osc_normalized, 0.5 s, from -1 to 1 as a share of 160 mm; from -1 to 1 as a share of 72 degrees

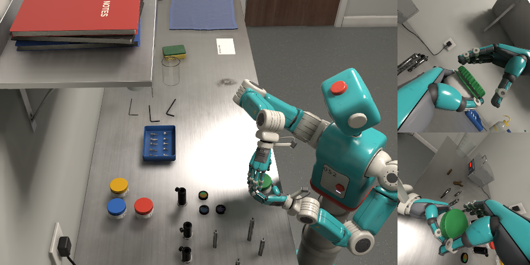R 345 -108 164, -3 9 -100, 96 29 -1, 63, tips 10 -9 81, 14 70 82, 2 70 83, -8 70 80, -19 69 68. L 341 -121 139, -16 -91 39, -98 17 -1, 38, tips 15 -9 83, 11 -61 84, 2 -52 84, -9 -55 81, -19 -57 72. Camera 1072 306 1114, -54 -49 -69, -68 73 1

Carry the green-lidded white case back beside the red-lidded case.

[0.005, -0.012, 0.005, 0.222, 0.062, 0.438, -1.00, 0.000, 0.000, 0.000, 0.000, 0.000, 0.000, 0.000, 0.000, 0.000, 0.000, 0.000, 0.000, 0.000, 0.000, 0.000, -0.001, -0.003, 0.000, 0.000, 0.000, 0.000, 0.25, -0.018, 0.003, 0.001, 0.009, -0.002, 0.004, 0.000, 0.000, 0.000, -0.002, 0.011, 0.000, 0.000, 0.000, 0.000]
